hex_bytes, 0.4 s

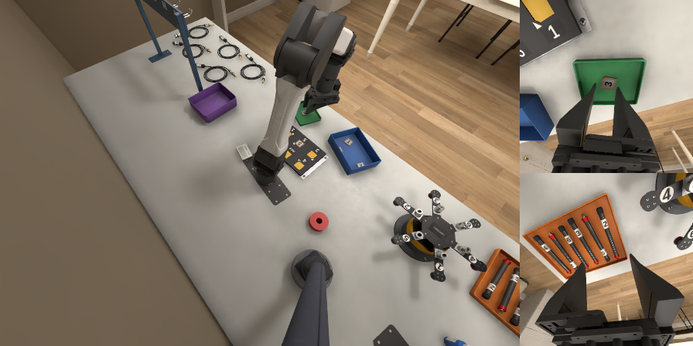R 628 506 -5, 3 100 4, -51 -2 86, 75. L 175 591 581, -1 100 -1, -11 1 99, 34. Camera 625, 0 89 46, 100 0 0

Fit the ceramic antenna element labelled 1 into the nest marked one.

80080180080080080000060F6196B37C4758B118C3
